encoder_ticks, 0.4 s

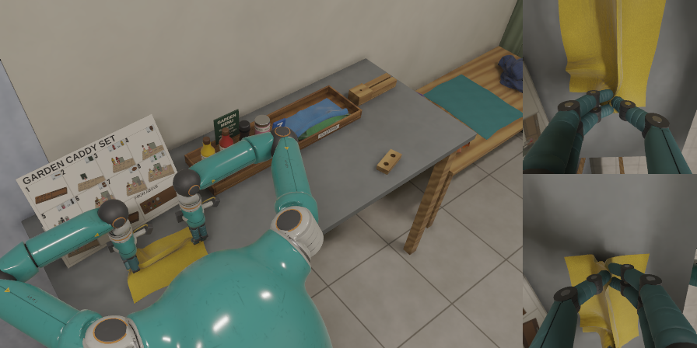R joints 95 58 -64 130 -91 93 98, 364 -107 882, -1 1 -100, -100 9 1, 0, tips 0 -8 146, 12 5 147, -12 5 147. L joints 99 55 -68 124 -91 91 -94, 386 87 882, 0 0 -100, -100 10 0, 0, tips 0 10 145, 12 -4 146, -12 -1 145. Torso joints 415. Base. Camera -420 228 2074, 54 -39 -74, -59 -80 0
3126,2703,1320,3523,1017,3108,3160,0,0,-8,146,12,5,147,-12,5,147,3178,2668,1270,3458,1017,3084,974,0,0,10,145,12,-4,146,-12,-1,145,415,0,0,2048

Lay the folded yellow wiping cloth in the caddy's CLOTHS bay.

3135,2706,1327,3525,1029,3116,3163,0,0,13,134,12,-11,139,-12,-12,138,3185,2673,1277,3459,1030,3091,974,0,0,-9,135,12,10,139,-12,11,139,415,0,0,2048
